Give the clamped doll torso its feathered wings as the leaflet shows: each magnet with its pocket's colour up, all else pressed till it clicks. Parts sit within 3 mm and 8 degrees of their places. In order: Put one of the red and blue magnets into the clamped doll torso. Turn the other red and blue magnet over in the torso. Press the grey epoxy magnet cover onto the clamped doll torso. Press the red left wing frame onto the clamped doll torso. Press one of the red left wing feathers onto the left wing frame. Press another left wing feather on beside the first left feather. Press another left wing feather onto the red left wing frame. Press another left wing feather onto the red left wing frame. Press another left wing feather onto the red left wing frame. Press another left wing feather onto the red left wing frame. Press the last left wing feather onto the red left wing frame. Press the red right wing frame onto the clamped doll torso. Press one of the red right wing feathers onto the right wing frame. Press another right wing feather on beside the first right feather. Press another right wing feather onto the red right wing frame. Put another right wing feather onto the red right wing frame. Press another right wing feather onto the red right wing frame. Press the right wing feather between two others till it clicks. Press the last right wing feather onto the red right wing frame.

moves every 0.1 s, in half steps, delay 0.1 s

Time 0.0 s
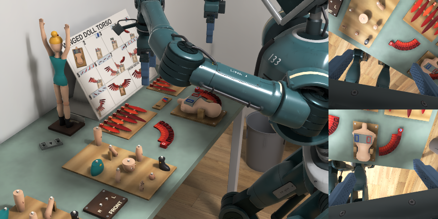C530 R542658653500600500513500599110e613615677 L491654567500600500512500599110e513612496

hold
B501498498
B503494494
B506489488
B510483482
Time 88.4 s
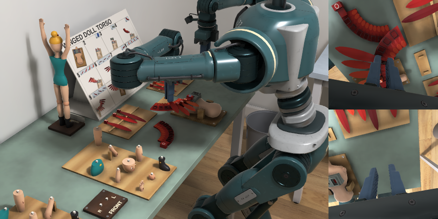C530 R541693679500600500547500588021e595645731 L507701614500600500462499592011e479640545

L509512495
hold
hold
hold
L500504500498500502494
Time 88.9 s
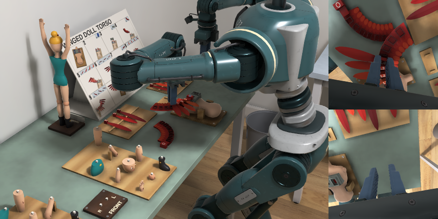C530 R541693679500600500547500588021e595645731 L509703613500600500464500593011e479641544

L500508500498500502494
L500508502500500502494
L500506502
L502506500
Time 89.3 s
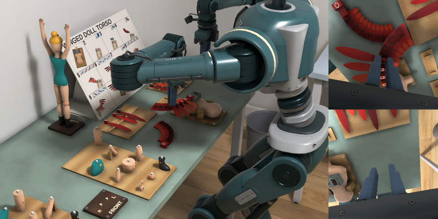C530 R541693679500600500547500588021e595645731 L509704613499600500464500593011e479642545

L500508500
L500510500
L500512500
L500516500
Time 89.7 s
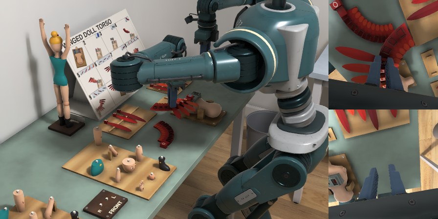C530 R541693679500600500547500588021e595644731 L509706613499600500464499593011e479643545

L500518500
L500518500
L500516500
L500508500
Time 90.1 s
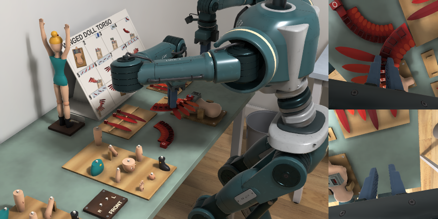C530 R541693679500600500547500588021e595644731 L509706613498600500464499593011e479643545

L500502500
L500498500
L500496500
hold
hold
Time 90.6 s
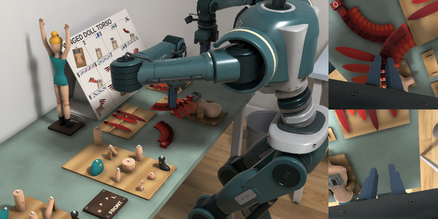C530 R541693679500600500547500588021e595645731 L509706613499600500464500593011e479643545

L500496500500500500515
hold
hold
hold
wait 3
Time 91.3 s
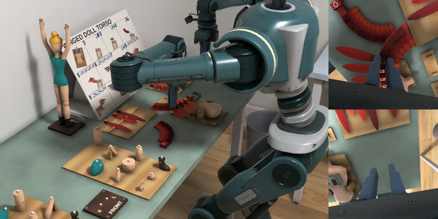C530 R541693679500600500547500588021e595644731 L509705613499600500464500593012e479643545

hold
L500494500
L498480500
L492474503500496500500
